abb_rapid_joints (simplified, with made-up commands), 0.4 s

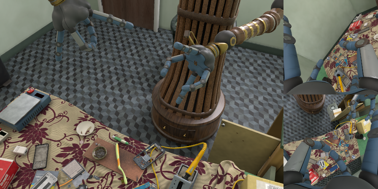R joints 27 68 -63 54 81 -100 -4, 825 -189 506, -19 38 -91, 89 45 0, 3, tips 0 -14 161, 145 0 159, 0 9 159, -145 0 159. L joints 87 22 -113 102 -3 -13 113, 756 89 402, 90 -40 -15, -41 -91 0, 85, tips 0 52 178, 146 0 158, 0 -52 179, -146 0 158. Torso joints 608. Camera 1375 267 972, -63 -32 -71, -44 90 -1
T_ROB_R: MoveAbsJ [27.1,68.2,-62.9,54.3,81.4,-99.5,-3.7], v10, fine, tool0;
T_ROB_R: g_MoveTo 3.3;
T_ROB_R: Set_thumb [0.0,-14.2,160.9];
T_ROB_R: Set_index [144.8,0.0,158.5];
T_ROB_R: Set_middle [0.0,8.7,159.5];
T_ROB_R: Set_ring [-144.8,0.0,158.6];
T_ROB_L: MoveAbsJ [86.7,22.0,-113.0,102.3,-3.1,-12.9,113.4], v10, fine, tool0;
T_ROB_L: g_MoveTo 85.0;
T_ROB_L: Set_thumb [0.0,52.3,178.4];
T_ROB_L: Set_index [146.1,0.0,157.6];
T_ROB_L: Set_middle [0.0,-52.3,178.5];
T_ROB_L: Set_ring [-146.0,0.0,157.6];
Set_torso [607.8];

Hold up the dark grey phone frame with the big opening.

T_ROB_R: MoveAbsJ [27.0,68.3,-62.9,54.2,81.5,-99.6,-3.7], v20, fine, tool0;
T_ROB_R: g_MoveTo 6.5;
T_ROB_R: Set_thumb [0.0,-13.4,162.7];
T_ROB_R: Set_index [146.4,0.0,157.3];
T_ROB_R: Set_middle [0.0,13.7,162.7];
T_ROB_R: Set_ring [-146.4,0.0,157.4];
T_ROB_L: MoveAbsJ [86.4,22.2,-112.8,102.6,-3.0,-13.2,113.4], v20, fine, tool0;
T_ROB_L: g_MoveTo 85.6;
T_ROB_L: Set_thumb [0.0,52.6,178.5];
T_ROB_L: Set_index [146.1,0.0,157.7];
T_ROB_L: Set_middle [0.0,-52.7,178.6];
T_ROB_L: Set_ring [-146.0,0.0,157.8];
Set_torso [602.8];
